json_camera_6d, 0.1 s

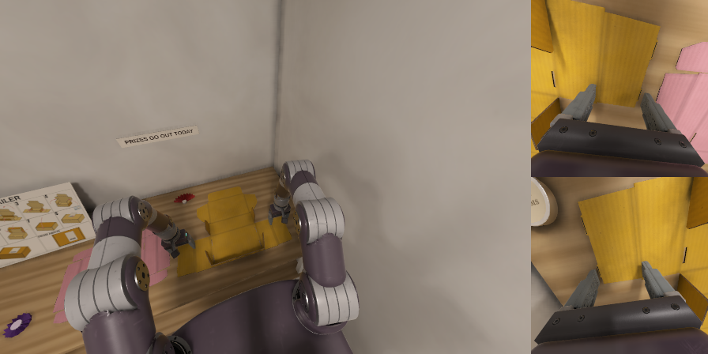R 67 228 945, -5 71 70, -95 19 -26, 76. L -387 337 837, 4 69 72, -95 25 -19, 80. Base. Camera 863, 0 -71 -71
{"right": {"position": [0.067, 0.228, 0.945], "rotation": [0.323, 0.674, -0.664, -0.945, 0.195, -0.262], "gripper": 0.076}, "left": {"position": [-0.387, 0.337, 0.837], "rotation": [0.313, 0.673, -0.670, -0.949, 0.255, -0.188], "gripper": 0.080}, "base": [0.000, 0.000, 0.000]}

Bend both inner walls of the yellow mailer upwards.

{"right": {"position": [0.069, 0.235, 0.952], "rotation": [0.323, 0.674, -0.665, -0.945, 0.194, -0.262], "gripper": 0.094}, "left": {"position": [-0.389, 0.345, 0.845], "rotation": [0.312, 0.674, -0.670, -0.949, 0.254, -0.187], "gripper": 0.094}, "base": [0.000, 0.000, 0.000]}
